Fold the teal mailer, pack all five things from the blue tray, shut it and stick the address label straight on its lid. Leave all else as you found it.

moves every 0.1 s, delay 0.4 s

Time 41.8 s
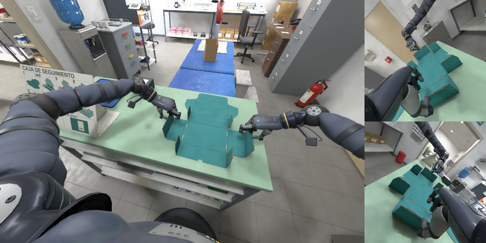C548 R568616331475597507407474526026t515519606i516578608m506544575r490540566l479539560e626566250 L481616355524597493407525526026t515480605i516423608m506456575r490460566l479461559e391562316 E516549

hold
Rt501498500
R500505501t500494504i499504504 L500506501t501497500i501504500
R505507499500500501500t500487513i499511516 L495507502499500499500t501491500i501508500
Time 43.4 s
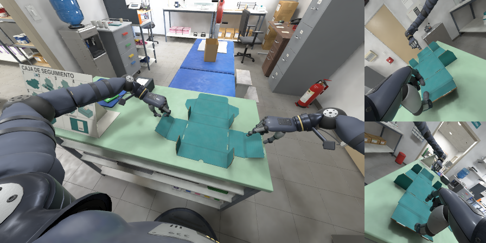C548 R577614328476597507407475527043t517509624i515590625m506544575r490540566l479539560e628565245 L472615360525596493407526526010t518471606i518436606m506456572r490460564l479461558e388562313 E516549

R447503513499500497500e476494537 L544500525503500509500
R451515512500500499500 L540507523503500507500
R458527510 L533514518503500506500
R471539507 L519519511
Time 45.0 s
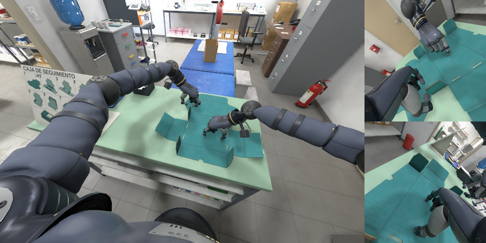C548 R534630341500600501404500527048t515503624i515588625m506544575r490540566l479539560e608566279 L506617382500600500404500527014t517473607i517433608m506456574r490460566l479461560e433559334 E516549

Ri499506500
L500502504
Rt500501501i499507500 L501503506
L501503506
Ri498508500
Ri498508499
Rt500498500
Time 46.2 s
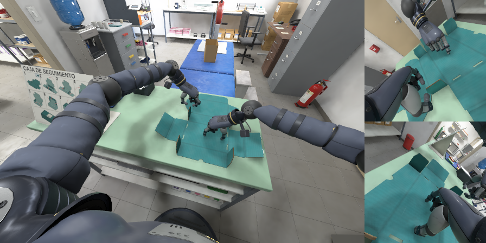C548 R534630341500600501404500527047t515503625i515588626m506544575r490540566l479539560e608566279 L506617383500600500404500527014t517473607i517433608m506456574r490460566l479461560e434559334 E516549

Rt500506500i500495500m500500497r500500497 L501513503i501506500
Rt500504500i500498500m500500497r500500497l500500498 L501507503t500498500i501506500
Rt500502500i499499500m500500497r500501497l500500498 L501504503t500497499i501506499
Rt500501500i499500500r500501499l500501499 Lt500496499
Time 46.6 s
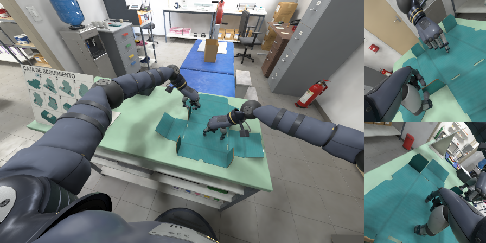C548 R534630341500600501404500527044t515505625i516586626m506544571r490540563l479539557e608566279 L507623382500600500404500527006t518469607i518439608m506456574r490460566l479461560e435563334 E516549

R504518499t500499500i499501500m500501500l500501500 Lt500496500
Rm500500502r500500502l500500502 Lt500500499
Ri500502500m500500503r500500503 Lt500497497i500504497m500500498r500499499l500500499
Rm500499503l500499502 Lt501493495i501508495m500500497r500500497l501500497
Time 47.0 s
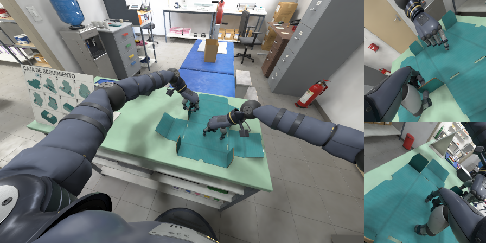C548 R534630341500600501404500527044t515506625i516587625m506544567r490540559l479540554e608566279 L507626382500600500404500527000t518466607i519447608m506456574r490460566l479461560e436565334 E516549

Rr500500502l500499502 L500501501501500500500t501490495i502509494m500500497
Rt500498500m500500502r500500502 L499498499504500499500m500500497r500500497l501500497
Ri499502501l501500502 L498495496506500499500t501490495i502510494m500500497r500500497l501500497e478490498
L498493493508500498500m500500497r500500497e475488498
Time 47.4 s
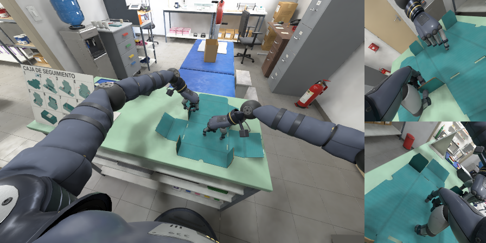C548 R534630341500600501404500527044t515506624i515587625m506544569r490541561l479540555e608565279 L507626382500600500404500527000t518464606i519449607m506456574r490460566l479461560e436565334 E516549

Rm500500501 L497493490509500497500m500500497r500500497l500500498
Rr500500501 L495493487511500497500
Rm500500501 L494493483513500497500m500500497r499499497l500499498
L494495480514501496500
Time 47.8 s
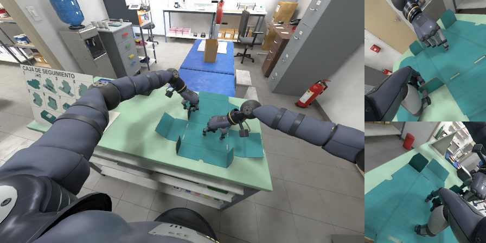C548 R534630341501600501404500527044t515506624i516587625m506543571r490541563l479539557e608565279 L507625381501600505404500527000t518464606i519449607m506456570r491460562l479461556e431562333 E516549

L494498479514501496500m500500497l500499498
L493501479514500496500e472487489
L494505480513500496500m500499498r500499499l500499499e477488490
L494507482512500497500e481494491
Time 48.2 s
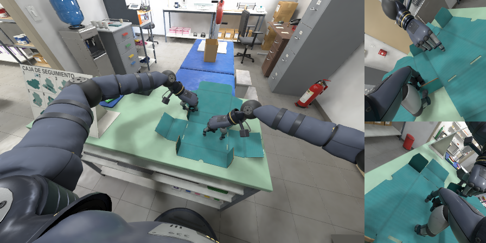C548 R533630341500600501404500527044t515506624i516587626m506543572r490541564l479539558e608565279 L505621376506597523404499526000t517463606i519449608m507456567r490460559l479460553e417558330 E516549

Re498505500 L495509484511500497500e485499492
L496511486510500497500r500498499
L496513487507500498500
L496513489505500499500
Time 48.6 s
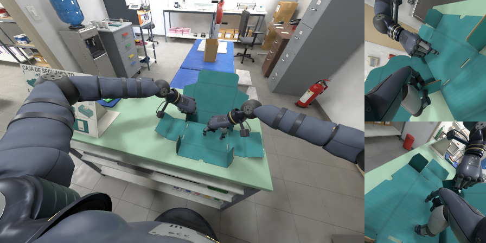C548 R534629341500600501404500527044t515507624i516587626m506544572r490541565l479539558e608565279 L503619368512589543404500527000t517463606i519449608m507455564r490459557l478459551e406553326 E516549

L499506499501500500500
L502498509495500501500
L503494517490500503500
L504494521488499504500t501492496e517485509
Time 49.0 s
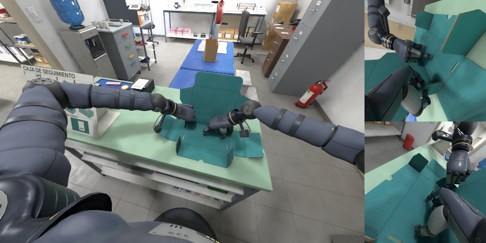C548 R534630341500600501404500527044t515507624i515587626m506544572r490541565l479539558e608566279 L502623362516581557404500527000t517463606i519449608m507455563r490457556l478459551e400556323 E516549

L505495523486499505500t502491496
L506498523485500504500
L506500521487500503500
L504501516490500502500
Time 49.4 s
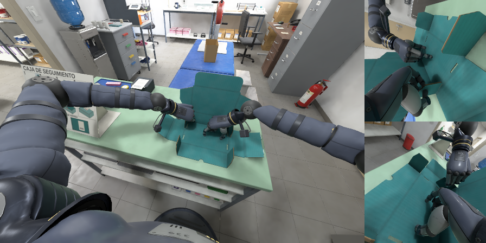C548 R534630341500600501404500527044t515506624i515587626m506544572r490541565l479539558e608566279 L502622363515584552404500527000t517463605i519449608m507455563r490457556l478459551e402552324 E516549

L503501510494500502500
hold
L500501504t502492496i502509493
Lt502491496i502510493
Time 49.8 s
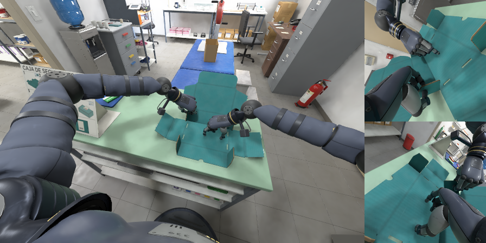C548 R534630341500600501404500527044t515507624i516587626m506544572r490541565l479539558e608566279 L504620371509594534404500527000t516463606i519449608m507455563r490457556l478459551e410553328 E516549

Li502511492
Lt501494497i501507495
L501502503t500499499i500501499
L501502504499500500500t500501500i499499500
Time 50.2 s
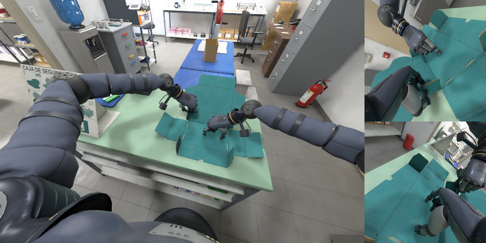C548 R534630341500600501404500527044t515507624i515587626m506544572r490541565l479539558e608566279 L505620373508595529404500527000t517463606i519449608m507455563r490457556l478459551e413554329 E516549

L501502504498500500500t499503500i498498500
Lt500504500i499496500
L501500502t500506500i499491500m500501502r500501501l500501501
L501497501t500510500i498486500m500501505r500501502l501502503
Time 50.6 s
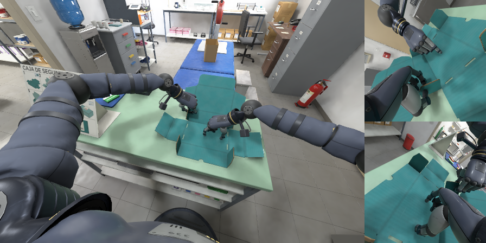C548 R534630341500600501404500527044t515507624i515587626m506544572r490541565l479539558e608566279 L505620373508595529404500527000t517463606i521449608m507455563r490457556l478459551e413554329 E516549

L500492500t500506500m500500506r500502506l500502505
L499484497t501502500m500500506r500501504
L497473492499500501500m500501505l500500502e493481497
L494472482498500501500m500501504r500502503l501500502e486477493
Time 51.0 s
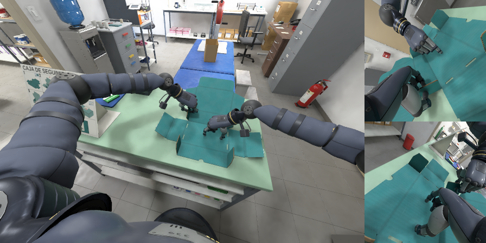C548 R534630341500600501404500527044t515506624i515587626m506544572r490541565l479539558e608566279 L505620373508596528404500527004t517468606i519444608m507455564r490457556l478459551e414554330 E516549

L490484464497500501500r500502503
L486497450m500500502r500501503
L485502445498500500500l500500502e469492482
L484505444498500500500r500499501e473492482
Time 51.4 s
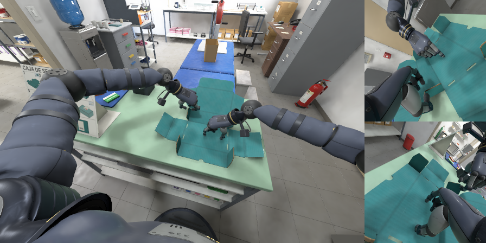C548 R534630341500600501404500527044t515506624i516587626m506544572r490541565l479539558e608566279 L504612370507596528404500527014t517473606i517433608m507456571r490459561l478461556e411550328 E516549

L484506444r500499501e475495482
L484508446r500499501e476500482
L485511449502500500500e478504483
L488516460504500499500e484507487
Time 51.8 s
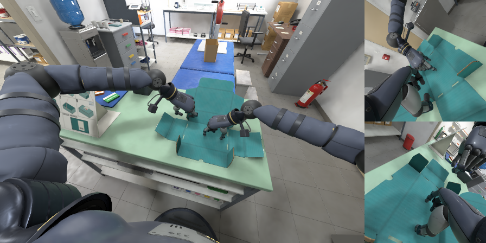C548 R534630341500600501404500527044t515506624i515587626m506544572r490541565l479539558e608566279 L498607350507596526404500527013t518473606i517433608m507456574r490461564l479461558e399544322 E516549

L495522482e494511496
L500523499500501500500e500512502
Re498502502 L501514504e502505503
hold
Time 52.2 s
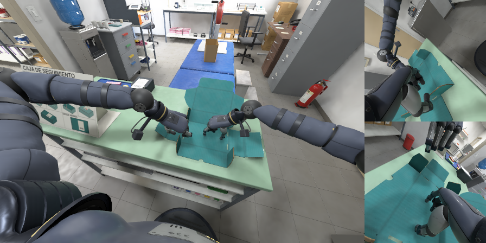C548 R534630341500600501404500527044t515507624i515587626m506544572r490541565l479539558e608566279 L491610325507596527404499526013t518473606i517433608m507456574r490460566l479461559e389543314 E516549

L501501503500500500500
hold
hold
hold
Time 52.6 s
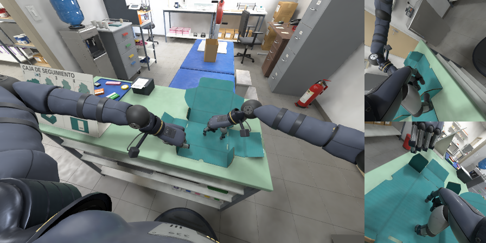C548 R534630341500600501404500527044t515506624i515587626m506544572r490541565l479539558e608565279 L489617320508595529404500527013t518473606i517433608m507456574r490460566l479461559e387547313 E516549

hold
L501501503
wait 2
L501510506t500495501i501505500
L502519508500499500500
L503520508t500496500i501505500
L503516507i500505500
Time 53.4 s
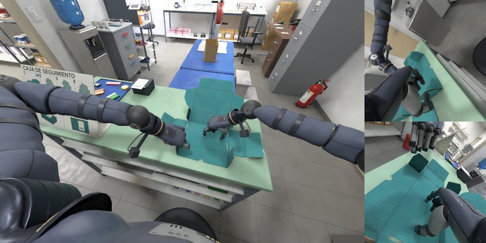C548 R534630341500600501404500527044t515506624i515587626m506544572r490541565l479539558e608566279 L489617320508595530404500527013t518473606i517433608m507456574r490460566l479461559e387547313 E516549

L502511505t500499500i500505500
L501506504t500498500i501505500
L500503503t500497500i501505500
Li501505500
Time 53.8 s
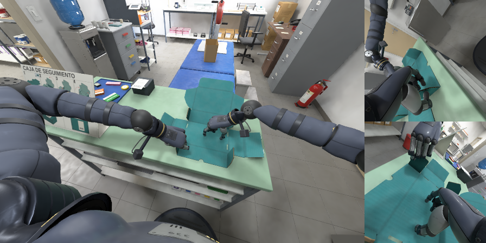C548 R534630341500600501404500527044t515506624i515587626m506544572r490541565l479539558e608565279 L490624322508595530403500526006t518468607i518438608m507456574r490460566l479461559e389550315 E516549

Lt500502500i500505500
Lt500499498i500502498m500500499
Lt501494497i501504497m500500497r500500498l500500498
L502501503t501488495i502508495r500500497l501500497
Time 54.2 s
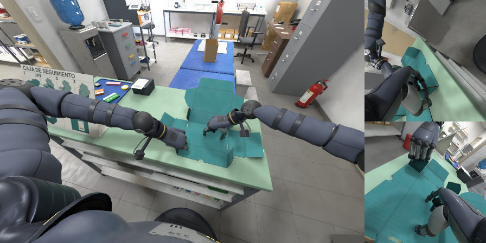C548 R534630341500600501404500527044t515506624i515587626m506544572r490541565l479539558e608565279 L490626322508595530403500526001t518466607i519445608m507456574r490460566l479461559e390551316 E516549

L503499504498500500500t501488495i501508496m500500497
L504497506497500500500t501488495i501508496m500500497r500500497l501499497
L504495509496500501500t501488494m500500497r500500497
L503493513495500502500m500500497l500500498
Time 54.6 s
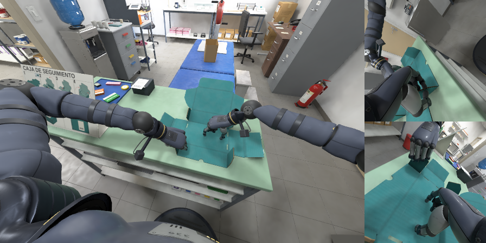C548 R534630341500600501404500527044t515506624i515587626m506544572r490541565l479539558e608565279 L490626322508595530404500526000t518465606i520450606m507456572r490459565l478461558e390551316 E516549

L504492517494500502500m500500497r500500497l500500498
L505492520493500502500m500500497l500500498
L506493523492500502500e510494507
L507494525492500502500m500500497r499499498l500499498e514496509
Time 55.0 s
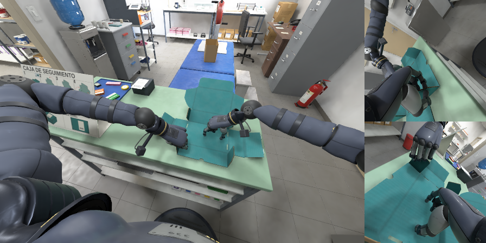C548 R534630341500600501404500527044t514506624i515587626m506544572r490541565l479539558e608566279 L491624324507596525404500526000t518465607i521450607m507455570r491460561l479460555e391550317 E516549

L508496526492500502500
L508501526492500502500
L507505525492500502500m500500498r500499499l500499499
L505508523492500502500
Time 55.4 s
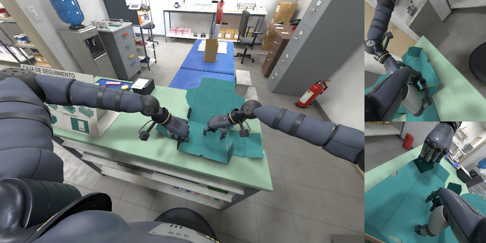C548 R534630341500600501404500527043t515507624i514587625m506544572r490541565l479539558e608565279 L493621330504599514404500526000t519465607i521451606m506454568r491460558l479460553e395546319 E516549

L504510520493500502500m500501498r500498499
L504511518494500502500
L503512515495500502500
L503512512496500501500
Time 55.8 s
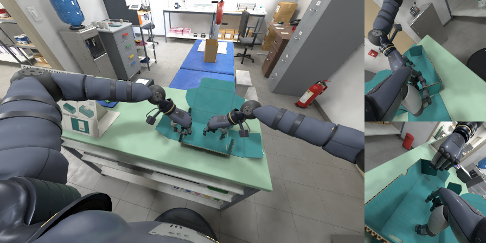C548 R534630342500600501404500527043t514507624i514588625m506544572r490541565l479539558e608565279 L495621339501600502404500527000t519464606i521450606m506454565r490458556l478459551e401548323 E516549

L501509508
L500507505
hold
hold
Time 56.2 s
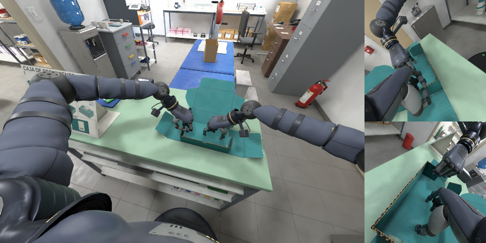C548 R534630341500600501404500527043t514507624i514588625m506544572r490541565l479539558e608565279 L497623344499600494404501526000t518464606i521450607m506455563r490457556l478458550e406552326 E516549

R505509499498501498500i501502500
R507499500t500495500i501504500m500500501l500500501
R507483501499501499500t500492500i501505500r500499501
R506465502500501502500t500492500i500505500m500500502
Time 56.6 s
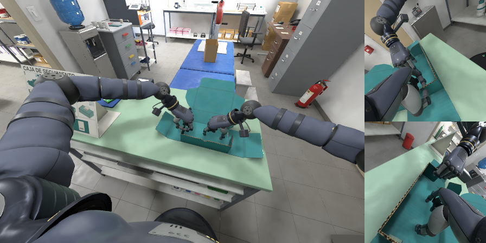C548 R534630341500600501404500527043t515507624i514588625m506544572r490541565l479539558e608565279 L497624345499600493404501526000t518464606i521450607m506455563r490457556l478458550e407553327 E516549

R506453502501500504500i500505500m500500501l500500501e509482493
R508451506502500506500e509484492
R510457516503500511500e506494494 L499503500t501490495i501509494m500500499
R513467524504500515500 Le500498501
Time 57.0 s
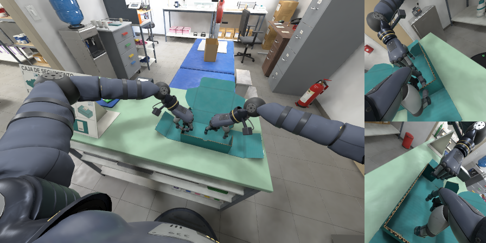C548 R536625340501600500404501529053t515501624i515594625m506543573r490540565l479539559e609563277 L497624344499600493404501526000t518464606i521450607m506455563r490457556l478458550e407553325 E516549

R512477525504500515500
R509485520503500512500
R504493511502500506500
hold
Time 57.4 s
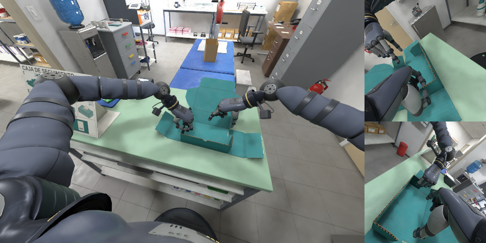C548 R539605346487599504405487529059t515497624i515598625m506543574r490540566l479539560e613558274 L497624345499600493404501526000t517464606i520450607m506455563r490457556l478458550e407553326 E516549

hold
R500501501
hold
Rt501500500
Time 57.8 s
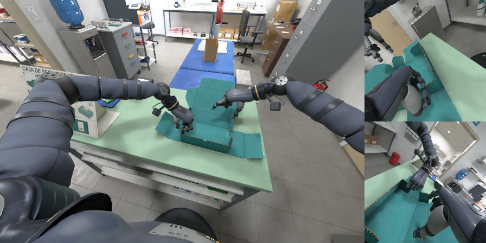C548 R542599352474596508408472528059t515497624i515598625m506543574r490540566l479539560e612562274 L497625345499600493404501526000t517464606i519450607m506455562r490457556l478458550e407553326 E516549

Rt517509502i501508498m500500506r500500502
Rt545533496i504522491m499511531r499500516l500499506
Rt556561479i508533483m497554550r496526548l497507529
Rt537578460i510536475m498597527r493577546l487542543
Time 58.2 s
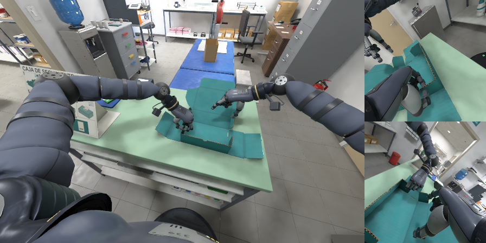C548 R542600353474596508408472528059t515497624i515598625m506543574r490540566l479539560e612562274 L497625345499600493404501526000t517464606i519450607m506455562r490457556l478458550e407553326 E516549

Rt501574454m500595493r493597515l478575522
Rt482547470i504511489r496572486l485570497
Rt480523486i502503496m501516488l495542481
Rt489507498m500505495r500510491l501512491
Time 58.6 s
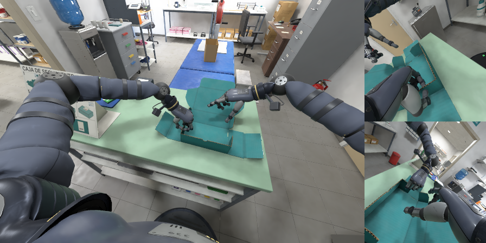C548 R542600353474596508408473528044t570541614i521626613m504575622r488550604l480542581e612562274 L497625345499600493404501526000t517464606i519450607m506455562r490457556l478458550e407553326 E516549

R502502500500500501500t495503500r500506494l501505495
R510512500499501506500l500503497
R520523500498502510500r500503498
R530533500498503514500t500501499l500501499
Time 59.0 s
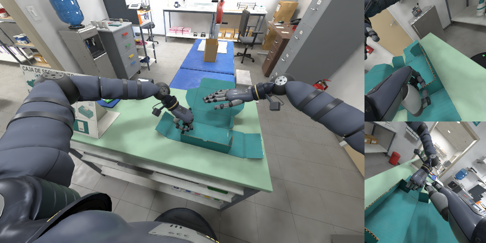C548 R542600353474596508408473528030t559602575i527643597m505651605r482639603l460619589e612562274 L497625345499600493404501526000t517464606i519450607m506455562r490457556l478458550e407553326 E516549

R535538501498503517500
R532538500497503516500
R525534500498502513500
R514528499499501508500
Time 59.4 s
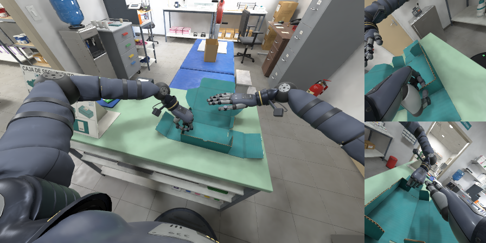C548 R547606352464593507412463530030t555603575i527643597m504654602r482645597l460623585e613568272 L497625345499600493404501526000t517464606i519450607m506455562r490457556l478458550e407553326 E516549

R505522497499501503500
R500516497
R499512497
R499510497
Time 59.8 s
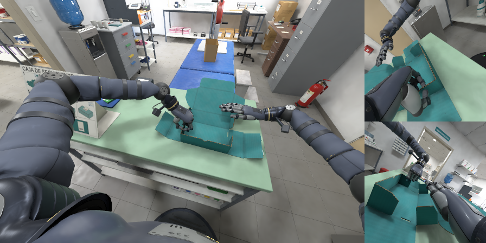C548 R559621352444583507423446535029t556604574i527643597m504654602r482645598l460623585e611582267 L497625345499600493404501526000t517464606i519450607m506455562r490457556l478458550e407553326 E516549

R499509496 Lt501490496i502510492
R498507493
R497504489
R494503482
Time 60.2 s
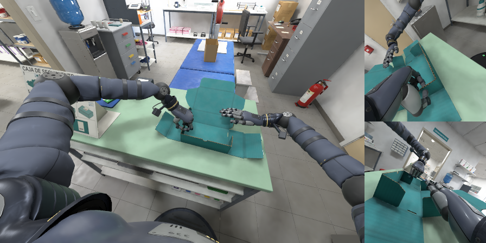C548 R559628351443582506424445535029t556604574i527643597m504654602r482645598l460623585e610587266 L497625345499600493404501526000t517464606i519450607m506455562r490457556l478458550e407553326 E516549

R493502477r500497503
R493504476
R493507478r500498501
R493509481r500501498
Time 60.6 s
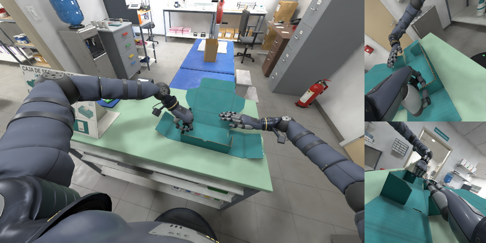C548 R558630347443582506424445535029t556604574i527643597m504654602r482645597l460623585e611589263 L497625345499600493404501526000t517464606i520450607m506455562r490457556l478458550e407553326 E516549

R494511482r500502497
R495512484
R496513486r500501500l500499502
R497512490l499498502
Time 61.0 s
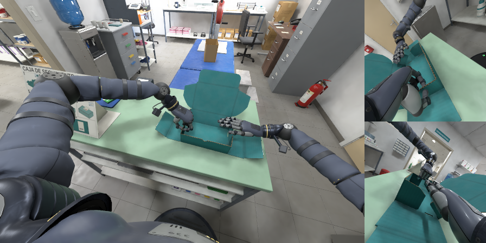C548 R555631338443582507424445535029t556604574i527643597m504654602r482643599l460624584e616590254 L497625345499600493404501526000t517464606i520450607m506455562r490457556l478458550e407553326 E516549

R498512493l499497504
R498512495r500499500l498496505
R498513496r500501498
R499513497496500500500t503497502r500500499l498495506
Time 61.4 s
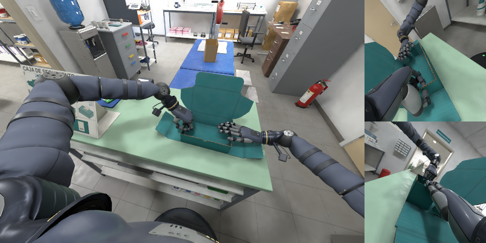C548 R554634332443582508424444534029t555604574i527643597m504654602r482646597l461627580e618591249 L497625345499600493404501526000t517464606i520450607m506455562r490457556l478458550e407553326 E516549

Rl498495507
Rt505496503r500499501l498494507
R500512499t505496504l497493508 Lt502491496
Rt506496504l497493508 L501501502500500500500
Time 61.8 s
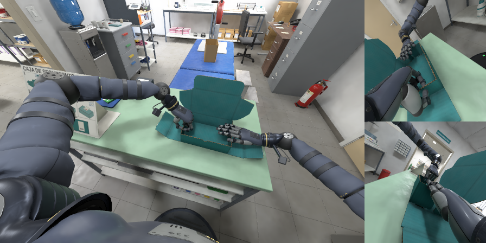C548 R553634330443582508425444534027t553606572i527643597m504654602r482646596l461626581e618592247 L497625345499600493404501526000t517464606i520450607m506455562r490457556l478458550e407553326 E516549

Rt505496504l497494507
Rl496494506
Rt502497504l496495505
Rt501498503l496494506
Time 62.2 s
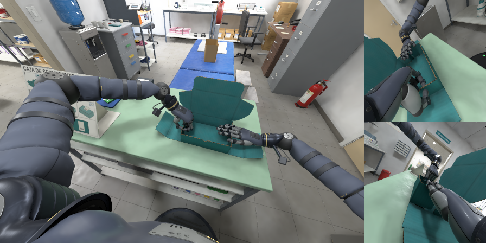C548 R553634330443581508425443534028t554605573i527643597m504654602r482645597l461624584e618592247 L497624345499600493404501526000t518464606i520450607m506455562r490457556l478458550e407553327 E516549

Rt502498503l497494506
Rt502498502l497495505
Rl497495504
Rt503497502l497495504 L501501502
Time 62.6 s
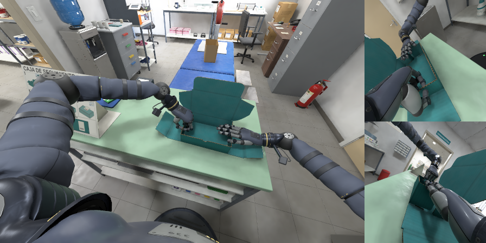C548 R553634330443581509425443534030t556603575i527643597m504654602r482645597l460623585e619592247 L497624345500600494404501526000t518464606i520450607m506455562r490457556l478458550e407553327 E516549

Rt502498502l497495504 Lt501494498i501506495
R501516500l497495503 Lt500499500i500501500
R501516501t502499501l497495503 Lt500501500i500499500
Rl496496502 Lt500503500i500498500
R501516501t502498501l496497501 Lt500504501i500496500
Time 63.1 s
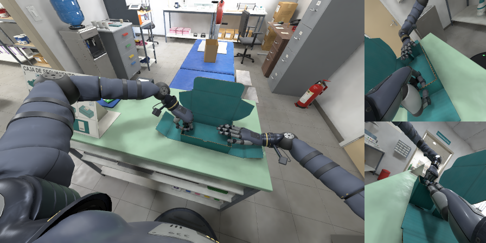C548 R553633330443581510425443533030t556603575i527643597m504654602r482645597l460623586e619592247 L497624345499600494404501526000t518464606i520450607m506455562r490457556l478458550e407553327 E516549

R501516502t502498502l496498500 L501501502499500501500t500506500i500491500m500501502r500501501l500501501
Rt500499502l496498500 L500496502t499512501i498483501m500501506r500501502l501503503
Rl496499499 L500484503t499509501r500502506l500501504
Rl496498499 L497474505500500499500t499504500m500500506r500501504l500501503
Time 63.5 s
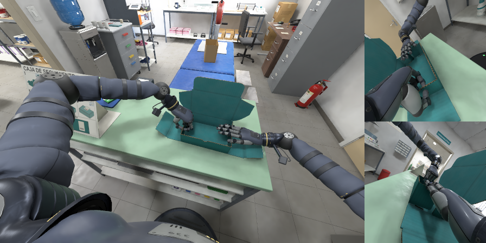C548 R553633331443581510425443533030t557603575i527643597m504654602r482645597l460622586e619592247 L497624345499600494404501526000t518465606i520448607m506455562r490457556l478458550e407553327 E516549

Rt501498503l495499499 L488470510499500495500i499497500m500500506r500501507l500500505
Rt501498503l496500498 L478471517499501490500e475500486
Rl497499499 L467477523499501485500m500500503r500501503l501500504e470508482
Rt499498504l498497502 L462482526498501483500r500500501e472512482
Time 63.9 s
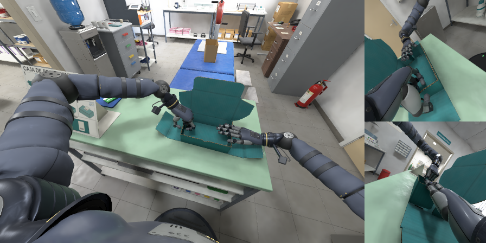C548 R553634331443581510425443533030t558604574i527643597m504654602r482645597l460624584e618592248 L497621345499600493404501526017t517476607i518433608m506456567r490458559l478461553e407551326 E516549

Rl499496504 L464487524498501485500
Rt501497504l500497504 L474491519499501489500
Rt501496505l501497505 L489497510499501494500
Rl501496506 L499500503
